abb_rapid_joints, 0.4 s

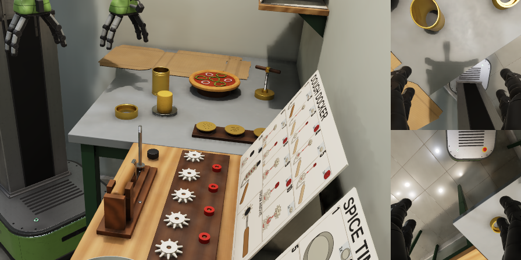R joints -10 -55 94 79 106 164 26, 360 -147 205, 0 0 -100, 0 100 0, 126, tips 18 -74 147, 18 74 147, -18 74 147, -18 -74 147. L joints -8 -54 85 83 116 152 -146, 355 162 167, 0 0 -100, 0 -100 0, 126, tips 18 74 147, 18 -74 147, -18 -74 147, -18 74 147. Torso joints 783. Base. Camera 1537 -697 605, -62 64 -46, 70 72 6
T_ROB_R: MoveAbsJ [-10.1,-55.0,94.3,78.8,105.8,163.9,25.8], vmax, fine, tool0;
T_ROB_R: g_MoveTo 126.1;
T_ROB_R: Set_thumb [18.4,-73.8,146.7];
T_ROB_R: Set_index [18.4,73.6,146.7];
T_ROB_R: Set_middle [-18.4,73.6,146.7];
T_ROB_R: Set_ring [-18.4,-73.6,146.7];
T_ROB_L: MoveAbsJ [-7.7,-53.9,85.4,82.8,116.3,152.2,-146.0], vmax, fine, tool0;
T_ROB_L: g_MoveTo 126.1;
T_ROB_L: Set_thumb [18.4,74.0,146.6];
T_ROB_L: Set_index [18.4,-74.1,146.5];
T_ROB_L: Set_middle [-18.4,-74.1,146.5];
T_ROB_L: Set_ring [-18.4,74.1,146.5];
Set_torso [783.3];
Set_base [0.0,0.0,0.0];

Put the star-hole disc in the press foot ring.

T_ROB_R: MoveAbsJ [-10.1,-56.1,94.3,80.1,105.8,163.9,25.8], vmax, fine, tool0;
T_ROB_L: MoveAbsJ [-7.9,-54.8,85.4,84.0,116.3,152.2,-145.8], vmax, fine, tool0;
Set_base [61.0,22.9,-4.3];
